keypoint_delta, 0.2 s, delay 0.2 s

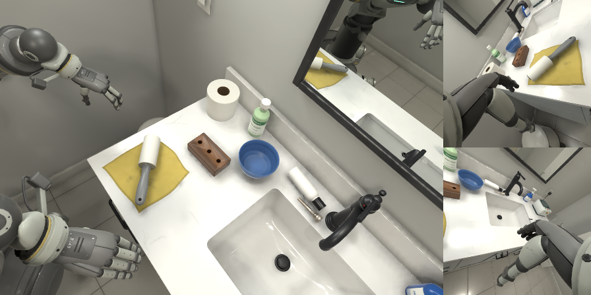R -146 510 83, 0 100 0, 99 0 -11, 81, tips 13 -10 103, 18 89 104, 3 90 105, -11 90 102, -24 88 86. L -278 609 495, 1 100 0, -100 1 4, 72, tips 13 3 104, 20 -82 105, 6 -82 105, -8 -34 55, -18 -33 50. Camera 743, 9 85 52, 99 -11 0

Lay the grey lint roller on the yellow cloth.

R500500500 L498499503494500499503500499t500500500i500500500m500500500l500500500
